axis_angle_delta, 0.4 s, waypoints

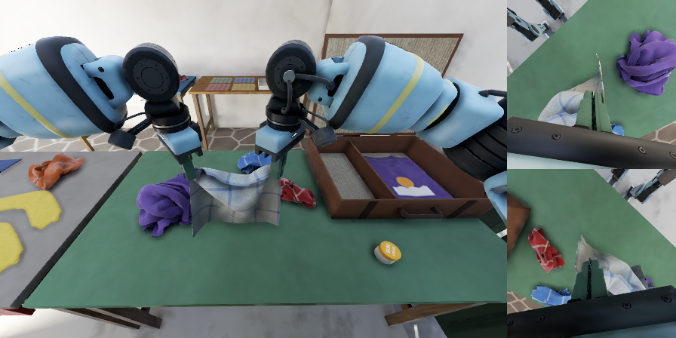R 457 -55 1112, 0 1 -100, -77 63 1, 2. L 457 148 1109, 0 0 -100, 76 65 -1, 2. Base. Head 0 41. Camera 169 0 1376, 75 0 -66, 0 -100 0

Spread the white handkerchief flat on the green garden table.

right gripper: 0.5
left position: 0.0 0.0 0.0
head: 0.0 0.1
